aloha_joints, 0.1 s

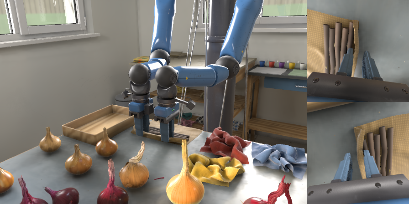R joints -22 23 73 0 -97 -71, 540 -25 28, 0 0 -100, -100 -6 0, 29. L joints -16 19 81 0 -99 -70, 532 86 29, 0 0 -100, 100 7 0, 24. Torso joints 656. Base. Camera 1262 589 452, -75 -58 -31, -60 80 -3
[-0.278, 0.325, 1.408, 0.004, -1.734, -1.221, 0.26, -0.392, 0.406, 1.281, 0.003, -1.686, -1.243, 0.31, 0.656, 0.000, 0.000, 0.000]

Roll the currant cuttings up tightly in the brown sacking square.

[-0.276, 0.332, 1.395, 0.002, -1.725, -1.223, 0.23, -0.389, 0.416, 1.264, 0.003, -1.679, -1.246, 0.26, 0.656, 0.000, 0.000, 0.000]
